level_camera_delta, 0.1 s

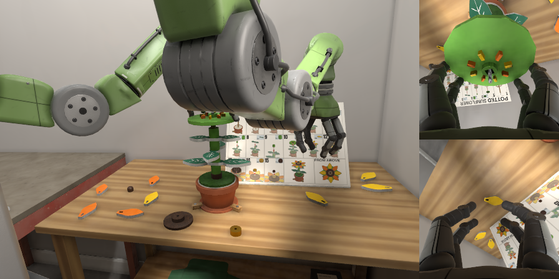R 284 224 661, 0 100 0, -52 -1 85, 45, tips 18 -30 147, 18 31 147, -18 30 147, -18 -30 146. L 9 114 725, 23 91 35, -81 -2 58, 126, tips 19 78 144, 18 -77 145, -18 -60 150, -18 60 150. Base. Camera 402, -2 26 97, 100 7 0

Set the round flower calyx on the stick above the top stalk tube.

R500500500500500500501t500500500i500500500m500500500r500500500 L500505500500500500498t500485505i500520506m500505501r500495501 B500500500
